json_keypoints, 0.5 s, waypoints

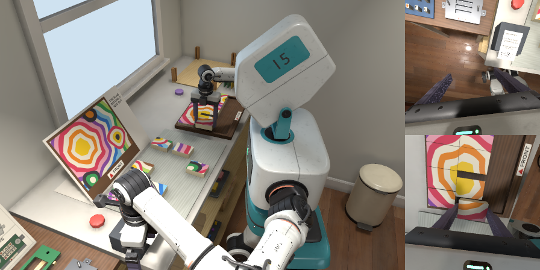R 315 -463 914, 0 0 -100, -97 26 0, 81. L 419 340 1052, 0 0 -100, 0 -100 0, 128. Base. Camera 244 796 1805, 5 -79 -61, -100 -7 1
{"right": {"points": [315.1, -462.3, 1033.5, 363.5, -475.6, 913.3, 265.7, -449.7, 913.7]}, "left": {"points": [419.1, 340.3, 1172.4, 419.2, 266.3, 1052.4, 419.0, 414.3, 1052.4]}, "base": [0.0, 0.0, 0.000]}

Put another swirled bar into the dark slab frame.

{"right": {"points": [310.7, -477.8, 1026.3, 354.6, -489.8, 906.3, 266.4, -466.5, 906.3]}, "left": {"points": [419.0, 340.3, 1172.2, 419.2, 266.3, 1052.2, 419.0, 414.3, 1052.2]}}
